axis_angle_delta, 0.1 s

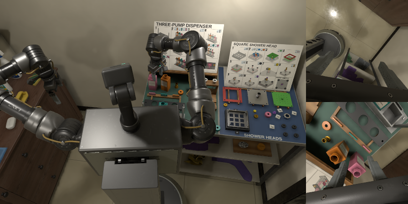R 591 -97 1030, 0 1 -100, -72 69 1, 50. L 380 420 1167, 0 0 -100, 99 16 0, 110. Base. Camera -353 -112 2057, 59 4 -81, -1 -100 -6

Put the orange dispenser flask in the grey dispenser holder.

right position: 3.1 -3.3 0.2; rotation: 0.00 0.00 -1.00 6.0
left position: 0.0 0.1 0.0
base: 0.0 0.0 0.0
